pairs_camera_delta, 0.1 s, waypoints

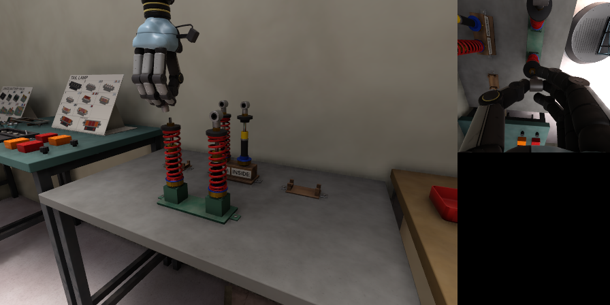R -163 -142 599, 1 95 30, -40 28 -87, 18, tips 0 -18 175, 30 11 175, 0 23 179, -30 11 175. Camera 343, 0 -95 -30

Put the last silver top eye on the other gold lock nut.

position x=+10 y=+11 z=+5 rotation rx=+0.0 ry=+0.5 rz=+0.2 grip=-15 thumb thumb_x=+0 thumb_y=+10 thumb_z=-4 index index_x=+0 index_y=+0 index_z=+0 middle middle_x=+0 middle_y=-15 middle_z=-5 ring ring_x=+0 ring_y=-1 ring_z=+0
